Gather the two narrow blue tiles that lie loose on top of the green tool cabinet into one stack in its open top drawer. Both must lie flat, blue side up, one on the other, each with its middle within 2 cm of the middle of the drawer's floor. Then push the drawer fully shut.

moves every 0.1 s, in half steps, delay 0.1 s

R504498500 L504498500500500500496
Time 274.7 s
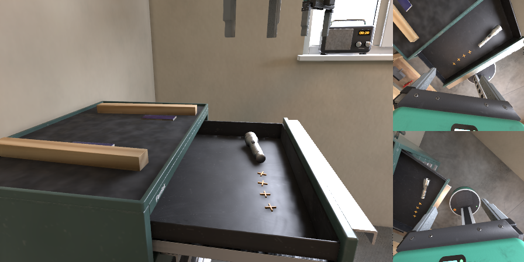C518 R600491475500600500583500556110e683421516 L528493388500600501583500556110e538425296

L490502499500496500500
L470510499500492502491
L446520499502488502500
L426528501502482502492
L414532500500478504500
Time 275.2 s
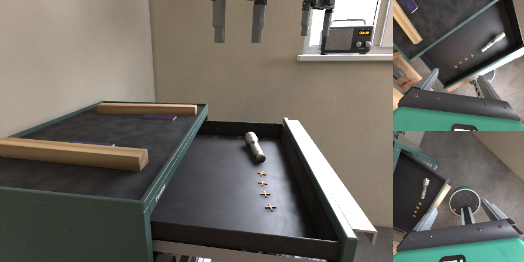C518 R600491475500600500583500556110e683421516 L520496388499600501579500562090e538426296

L407534499500478504491
L405534499502478504500
L405534499503476506492
L405534499503476506500
L406534501500476504492
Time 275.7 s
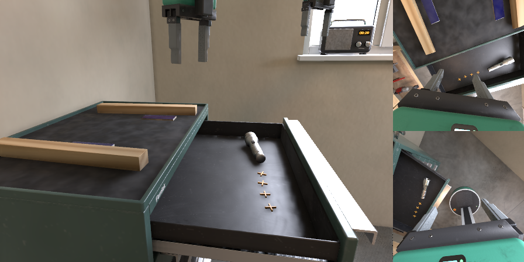C518 R600491475500600500583500556110e683421516 L494506388496600502564500577073e532437300

L404534501500476504500
L404534501503478506491
L406534501503478506500
L406534501501476506500
L408536501501476506500
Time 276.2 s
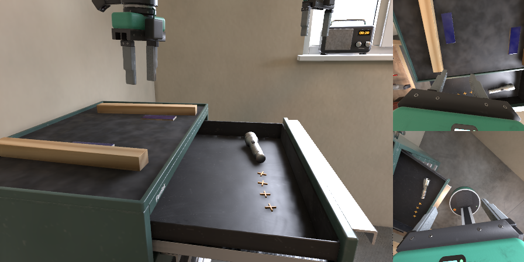C518 R600491475500600500583500556110e683421516 L467515388493600503546500589056e527459309

L408540501501476506500
L412546502503476506500
L416554502503478506497
L430558501501480506497
L448562501500484504497
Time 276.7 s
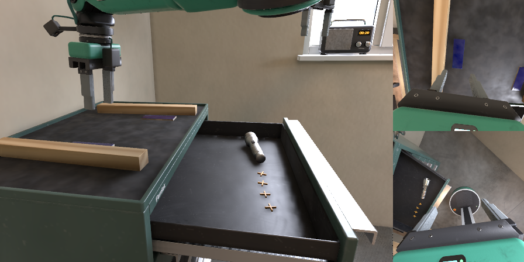C518 R600491475500600500583500556110e683421516 L443529388490599503526500597056e524475327

L468556501500490504497
L484546499500496504497
R504498498 L496526498
L502508500
L504498500
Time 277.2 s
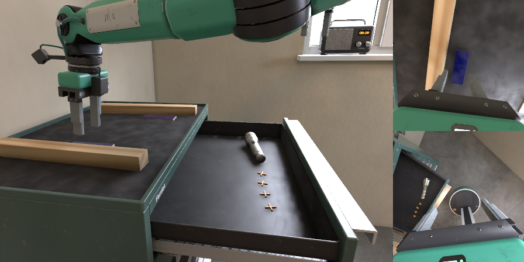C518 R600491475500600500583500556110e683421516 L436541388488599502520500598053e523481338

hold
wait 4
L506496499
L508494499
hold
L504494498
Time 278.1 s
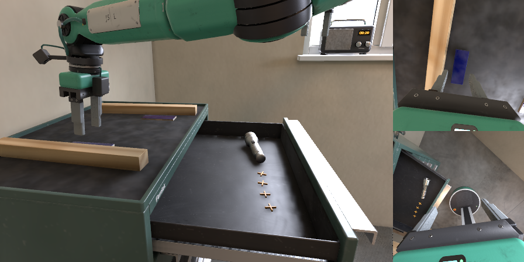C518 R600491475500600500583500556110e683421516 L437541388488599502520500598053e523481337

hold
hold
L504498500
L502502502
L502506502
L502508504500498500500
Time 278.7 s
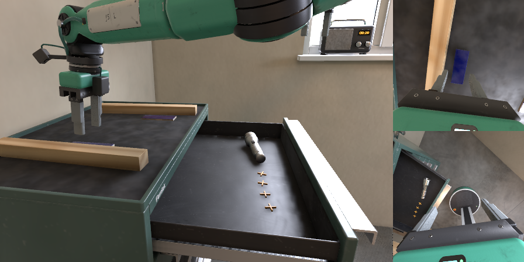C518 R600491475500600500583500556110e683421516 L437541388488599503520500598053e523481338

L502508504
L502508502
L502508498
L504508498
L504508500500500500500
